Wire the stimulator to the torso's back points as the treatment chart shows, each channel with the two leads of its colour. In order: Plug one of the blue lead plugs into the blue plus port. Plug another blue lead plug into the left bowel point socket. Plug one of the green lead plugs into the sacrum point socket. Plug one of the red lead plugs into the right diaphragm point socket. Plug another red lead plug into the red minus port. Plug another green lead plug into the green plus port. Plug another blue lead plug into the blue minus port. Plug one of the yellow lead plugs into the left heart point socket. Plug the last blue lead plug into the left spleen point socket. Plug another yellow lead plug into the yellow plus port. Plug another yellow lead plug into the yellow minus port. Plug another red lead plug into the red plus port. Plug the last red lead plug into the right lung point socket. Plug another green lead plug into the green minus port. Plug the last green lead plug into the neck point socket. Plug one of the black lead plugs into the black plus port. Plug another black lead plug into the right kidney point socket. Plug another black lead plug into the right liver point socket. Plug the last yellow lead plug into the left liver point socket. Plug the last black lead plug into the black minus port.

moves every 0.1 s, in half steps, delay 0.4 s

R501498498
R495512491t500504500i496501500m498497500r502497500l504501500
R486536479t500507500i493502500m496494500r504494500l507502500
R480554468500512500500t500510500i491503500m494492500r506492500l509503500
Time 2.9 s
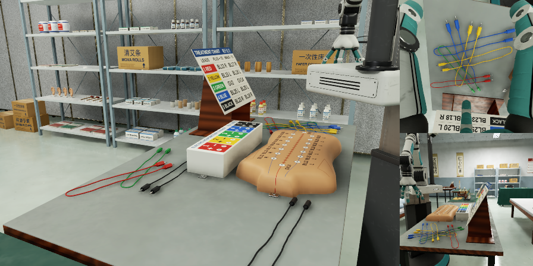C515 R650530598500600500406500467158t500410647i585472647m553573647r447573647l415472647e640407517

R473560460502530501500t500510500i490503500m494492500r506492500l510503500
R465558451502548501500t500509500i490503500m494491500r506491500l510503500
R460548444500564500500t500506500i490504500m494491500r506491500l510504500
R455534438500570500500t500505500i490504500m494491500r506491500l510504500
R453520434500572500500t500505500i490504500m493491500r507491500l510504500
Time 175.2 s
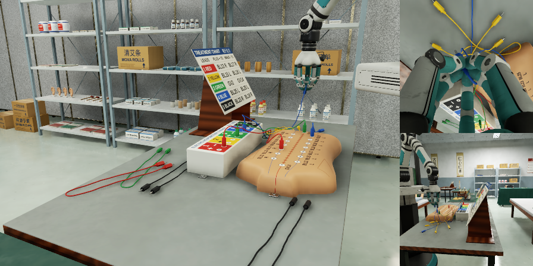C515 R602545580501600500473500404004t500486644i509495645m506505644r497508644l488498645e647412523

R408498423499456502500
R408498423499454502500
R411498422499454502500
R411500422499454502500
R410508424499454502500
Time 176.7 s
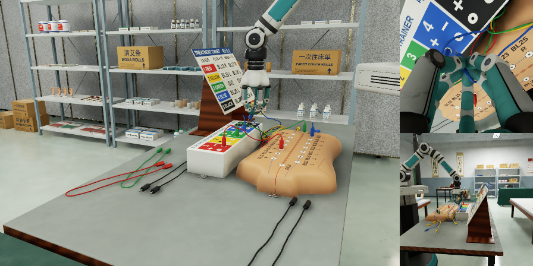C515 R546560534500600500576500435004t500486644i509494645m506505644r497508644l488498645e615426510

R509518508
R509522508
R508520506
R506518505
R503514503
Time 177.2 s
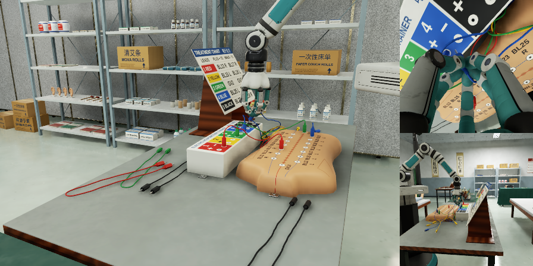C515 R547562535500600500576500435004t500486644i509494646m506505645r497508644l488498645e615427511

R499504504
R494498511
R492498516
R489498520
R490498522
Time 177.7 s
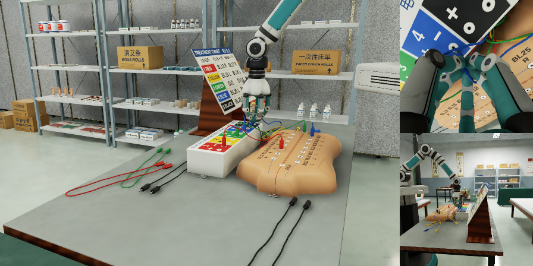C515 R547567537500600500576500435004t500486644i509494646m506505645r497508644l488498645e613430512

R491498521
R496498512
R500498500
R509498486
R516496477
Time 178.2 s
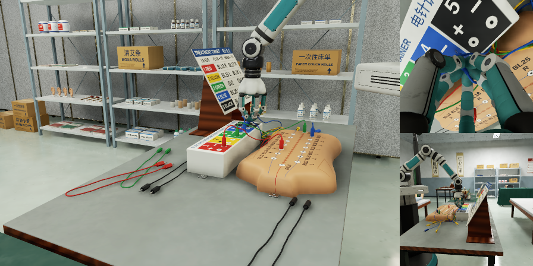C515 R544567543500600500576500435004t500486644i509494646m506505645r497508644l488498645e611432515

R517494475
R516492480
R511494486
R508498491
R504498495
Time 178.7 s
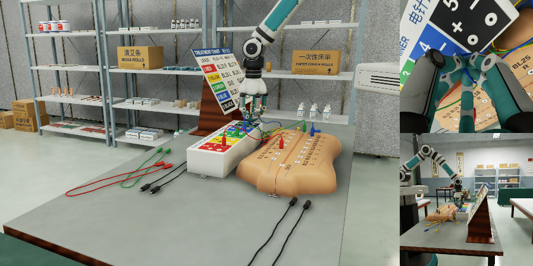C515 R546567539500600500576500435004t500486644i509494646m506505645r497508644l488498645e612431513

hold
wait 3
R500498500
R501500498
R503502497
R503504497
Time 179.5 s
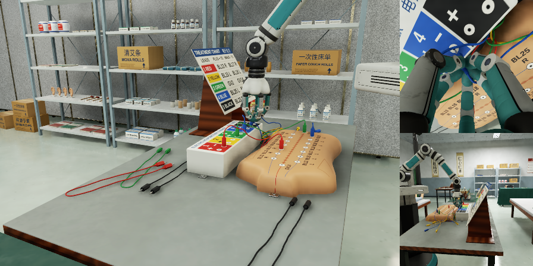C515 R547566537500600500576500435004t500486644i509494646m506505645r497508644l488498645e613429512

R500506497
R497506500
R495502503
R492498504t500517489i473511478m483479479r514477480l528507479
R488500506t500516490i474511479m483480480r513478481l527506480
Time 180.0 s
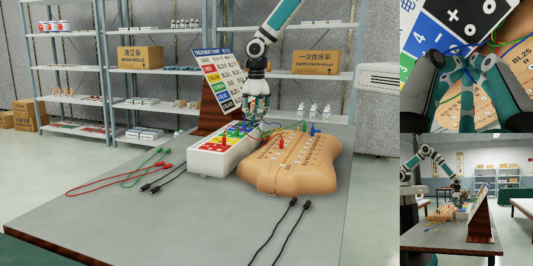C515 R547568537500600500576500435004t500486644i509494646m506505645r497508644l488498645e612430512

R484502507t500518488i471512476m482478477r515476478l529507477
R481502508t500520486i468513472m480476473r516474474l532508473
R481504508t500522484i466514468m478474470r518472470l535508469
R485510506r517472471
R495516503r514473473l531500474
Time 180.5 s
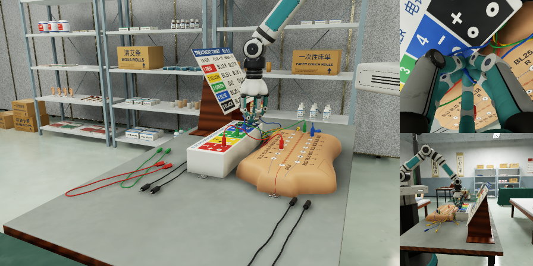C515 R545567538501600499576499435004t500486644i509494646m506505644r497508644l488498645e611432513

R500516503m475480473r511473475
R502518501
Rl527497478
hold
R503510500t500495502i503506501m495511504r488501506l494489507
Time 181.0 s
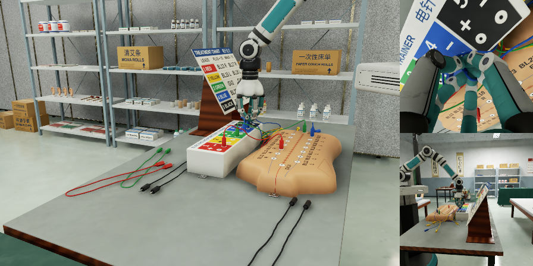C515 R542568539500600500576499435007t500486644i508490645m511498642r506507640l495507640e610434514

Rr490498507l497490507
Rt500496502m495511504l498491506
Rt500500501i497507498m494504500r495496500l502494500
Rt500512494i480510487m486488489r509482486l520501487
Rt500521487i469513476m480478478r516473474l531505476
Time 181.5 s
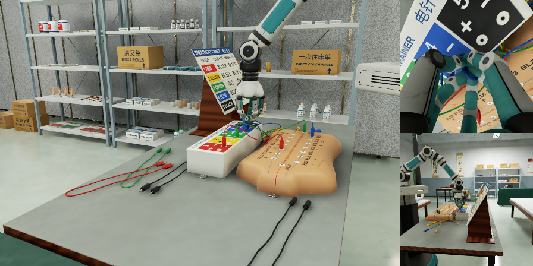C515 R542570539500600500576500435010t500483645i511490647m511503645r501510645l490503645e609434514

Rt500516490i475511481m484483483r513478480l526504481
R501496498t500506496i491506492m493496494r503492492l510499492
R501492498t500496501i506501499m503509501r493505499l495495499
R501490498t500494502i510500501m505512503r491508501l492494501
R503470500t500493502i510500501m505513503l491493501
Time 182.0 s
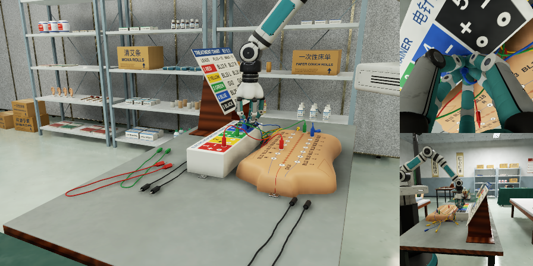C515 R542571539500600500576500435005t500485645i510493646m508504644r498508646l489501646e609435514

R503448500t500494502i506499501m505512503l492492502
R509426515500506500500m503509502l492493502
R521414535500514500500t500499500m502506501r499501500l497497501
R537430566500520500500t500501500m500499500l501501500
R548462593501524498500t500502500m499496499
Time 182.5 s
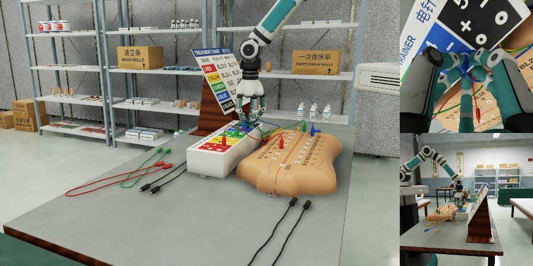C515 R542565539500600500576500435025t500479647i519494647m512516646r489516647l481495646e612431513

R554486608500528497500
R554496611500530500500l502501500
R554516605500530500500
R550540597500528500500m499499500
R536574570501528498500
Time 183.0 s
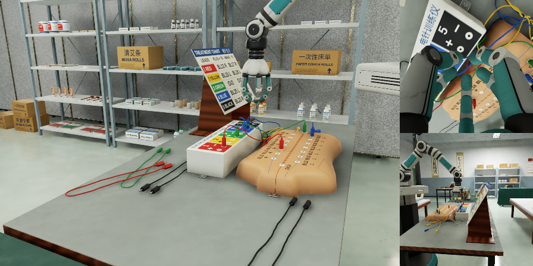C515 R552551559500600500562500421027t500479647i520493647m513518647r488517647l479493647e621425519

R521602535503528500500
R510608510503528500500
R504594501502528501500
R501572498502522501500
R503552497502516501500
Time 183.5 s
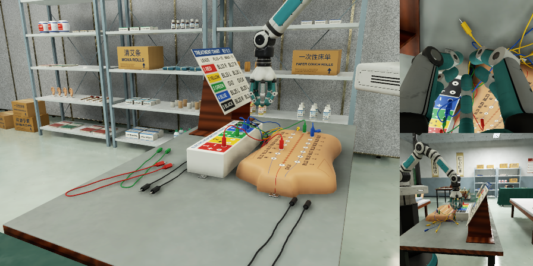C515 R562566581500600499538499407025t500479647i520493647m512517647r488517647l481493647e620435533

R503530497
hold
R501498498500500500500
hold
Rt500496500
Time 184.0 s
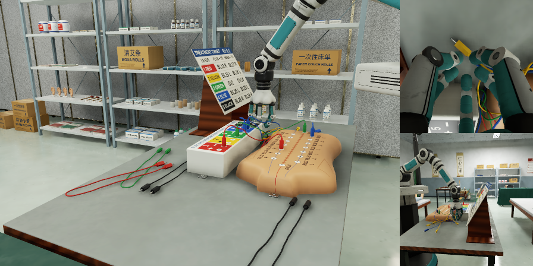C515 R562585581500600500521500402025t500479647i520493647m512517647r488517647l481493647e615446538

Rt500488499
Rt500488499
Rt500486500
Rt500489500
hold
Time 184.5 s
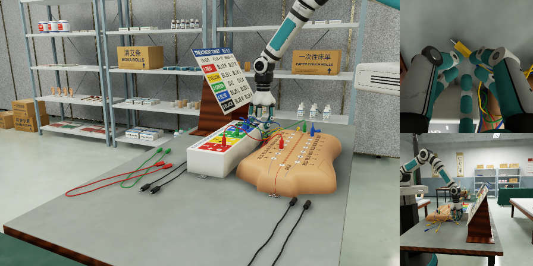C515 R562585581500600500521500402030t500472647i520493647m512517647r488517647l481493647e615446538

hold
hold
hold
hold
R506508499502490501500
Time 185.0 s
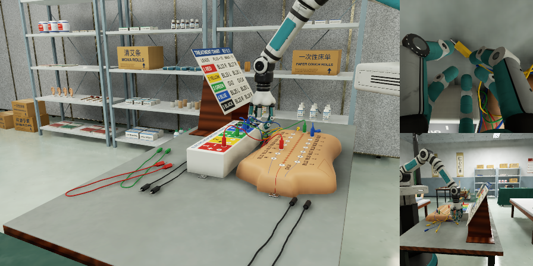C515 R562585581500600500521500402039t500459646i520493647m512517647r488517647l481493647e615446538

R509516502502480501500
R509520502503476500500
R506518502504476501500
R506520499502484501500
R504520498
R503516500
R501510498
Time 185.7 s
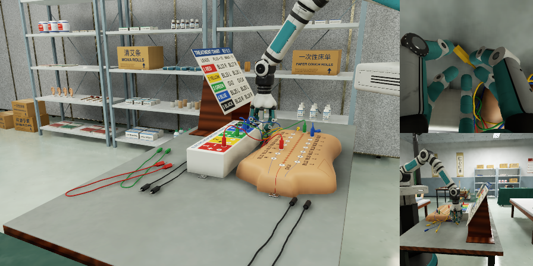C515 R563589582500600501535501406039t500459646i520493647m512517647r488517647l481493647e614448539

hold
hold
R503500500
hold
hold
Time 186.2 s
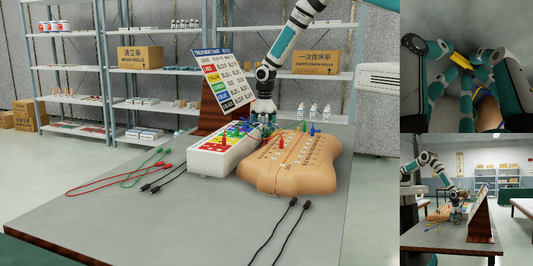C515 R563593582499600501539502408039t500459646i520493647m512517647r488517647l481493647e613451540

R503480500
R503462500
R501450498
R501444498497500500500
R501430498
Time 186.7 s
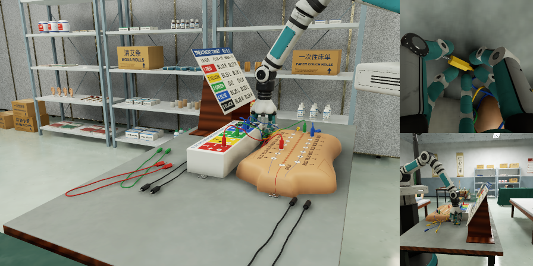C515 R563593582500600501539501408038t500459646i520493647m512517646r488517646l481493647e613450540

R503414500498500499500
R503402500
R503400497
R501412498
R501426498
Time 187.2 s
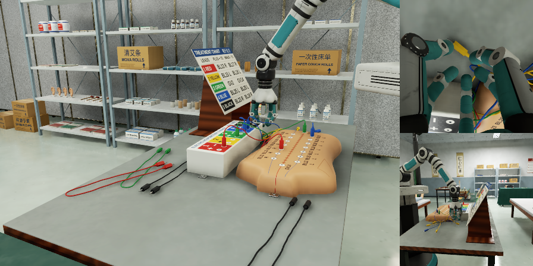C515 R563577582499600500539501408038t500459646i520493647m512517647r488517646l481493647e619439536

R503444500
R503460500
R503478500
hold
hold
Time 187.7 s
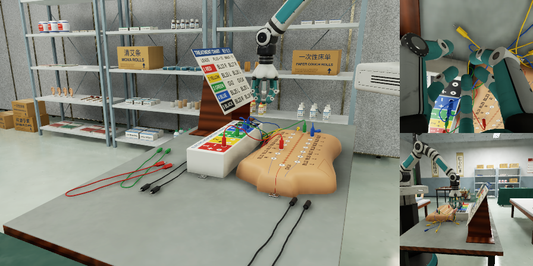C515 R564553582500600500539500408038t500459646i520493647m512517647r488517646l481493647e626427530

hold
B502498500
B509493500
B519486500
B528480500
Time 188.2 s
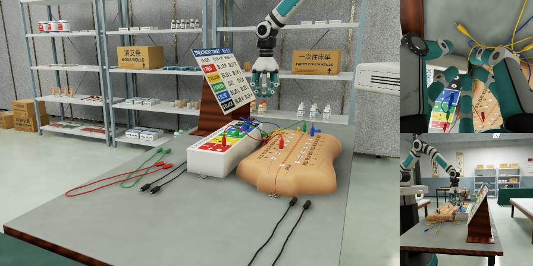C515 R564551582500600500539500408038t500459646i520493647m512517647r488517646l481493647e626426529

B536474501
B542469501
B545466501
B545466500
B544467500
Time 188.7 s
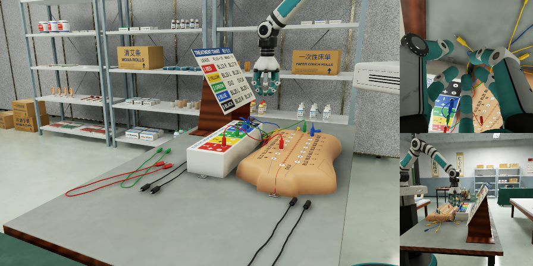C515 R568550595500600500539500408038t500459646i520493647m512517647r488517646l481493647e631426543

B541470500
B536474501
B529479501
R501496496 B520485500
B510492500
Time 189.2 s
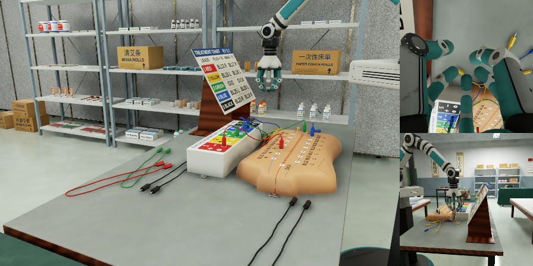C515 R577551624500600500539500408038t500459646i520493647m512517647r488517646l481493647e639426572

hold
hold
hold
hold
hold
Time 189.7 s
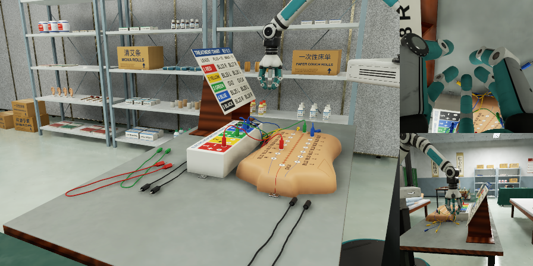C515 R580550635500600500539500408038t500459646i520493647m512517647r488517646l481493647e643426582

hold
hold
R502498494
R495498475
R488496449
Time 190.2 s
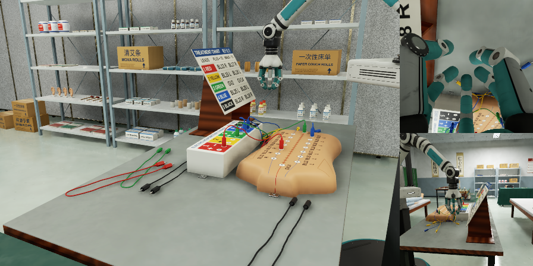C515 R580551635500600500539500408038t500459646i520493647m512517647r488517646l481493647e643426583

R481496422500496500500
R475496405500492500500
R469496395500490500500
R469498389500488500500
R470500388499488502500
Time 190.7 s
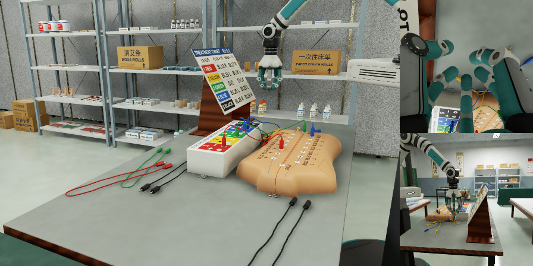C515 R577550625500600500540500409038t500459646i520493647m512517647r488517646l481493647e642424578

R470506391499488502500
R471528402500488500500
R477560417498486499500
R488588449497486500500
R496602479499488502500
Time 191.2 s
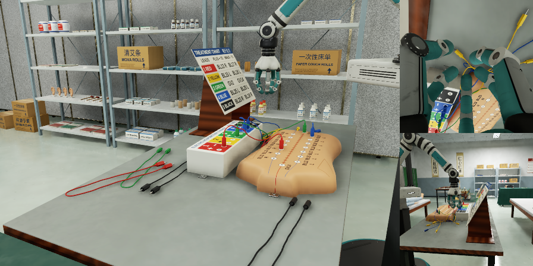C515 R568551595500600501550501413038t500459646i520493647m512517647r488517646l481493647e639421565

R502598494499488502500
R503582500499488502500
R503560500500490503500
R503542500502494501500
R503520500
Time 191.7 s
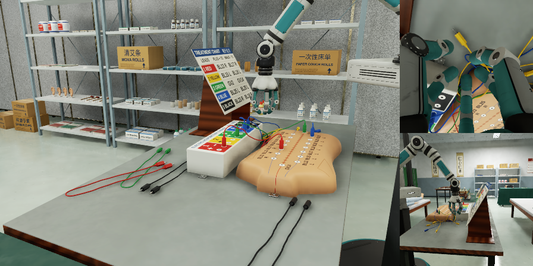C515 R564574583501600500560499420038t500459646i520493647m512517647r488517646l481493647e626433563

R501504498
hold
hold
R500516497500506503500
R497534495502512504500
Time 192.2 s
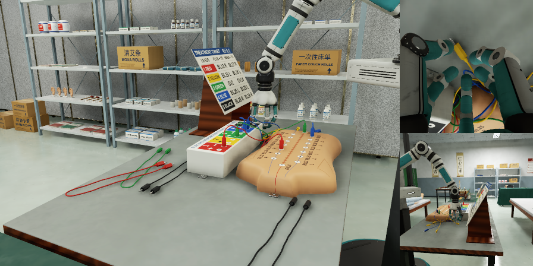C515 R564584583500600500564500423038t500459646i520493647m512517647r488517646l481493647e621439565

R497534495
R500524497
R503516500
R503510500
R503504500
hold
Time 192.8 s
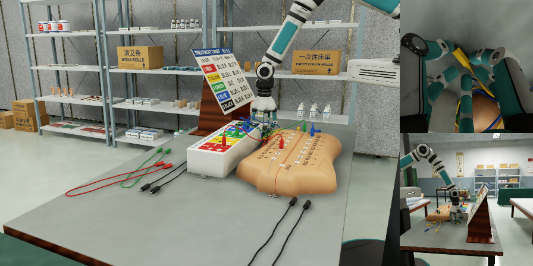C515 R563591582499600501560501420038t500459646i520493647m512517647r488517646l481493647e618444565

Rt500501500
R501498498500502500500t500502500
Rt500503500
hold
hold
Rt500499500
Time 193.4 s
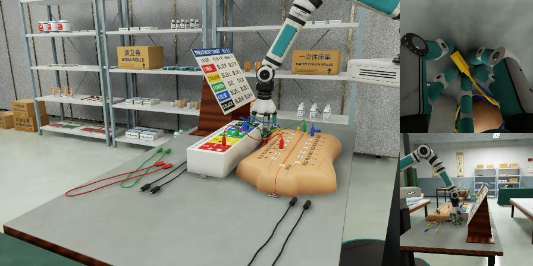C515 R563593582499600501560502420038t500459646i520493647m512517647r488517646l481493647e618445565

Rt500498500m498496500r502497500
Rt500496500m497495500r504495500
Rt500496500m497495500
hold
Rt500500501
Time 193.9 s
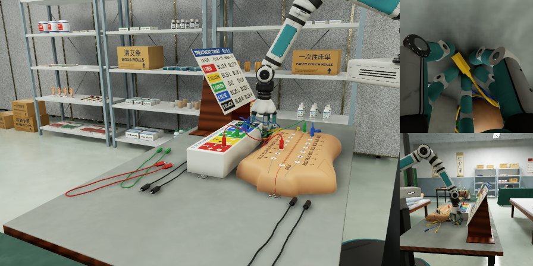C515 R563593582499600501559502420037t500461646i520493647m512516647r488516647l481493647e618445565

Rt500501500r500499500
Rt500502500
hold
hold
hold
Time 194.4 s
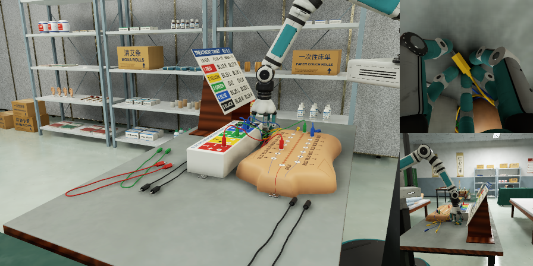C515 R563593582499600501559502420031t500458647i520493647m509511647r492512647l481493647e618445565

R503482500
R503468500
R503476500
hold
R501498498
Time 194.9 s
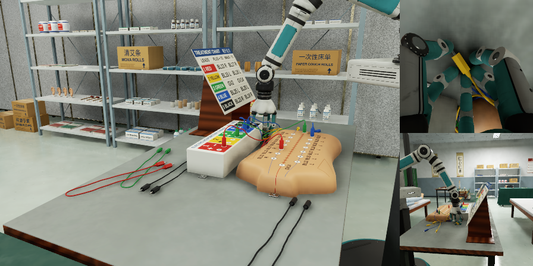C515 R563592582499600501560502420030t500459647i520493647m509511647r491511647l481493647e618444565

hold
hold
hold
R503498500502500501500m499500500
R503496500511500506500t500504500i497501500m497497500r503497500l504501500
